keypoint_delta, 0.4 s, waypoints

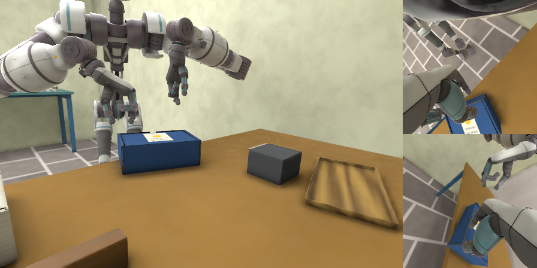R -267 145 768, 14 93 -34, 92 1 40, 23, tips 21 28 153, 22 89 155, 8 55 93. L -76 71 881, 21 75 -62, 47 -64 -61, 22, tips 21 -28 153, 22 -88 154, 9 -54 93. Base. Camera 276, 1 24 97, 100 -4 0

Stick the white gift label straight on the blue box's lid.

R527560534506488475515488478t500500500i500500500m500500500 L500500500502498497498503502t500500500i499500500m500500500 B500500500
